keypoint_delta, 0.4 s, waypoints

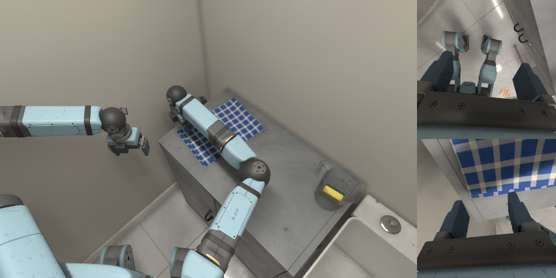R -172 854 635, 0 100 0, 57 0 -82, 62. L -327 736 441, 0 100 0, 100 0 -4, 94. Camera 1839, -7 84 54, 100 8 0

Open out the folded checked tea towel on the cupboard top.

R500510500 L500510500
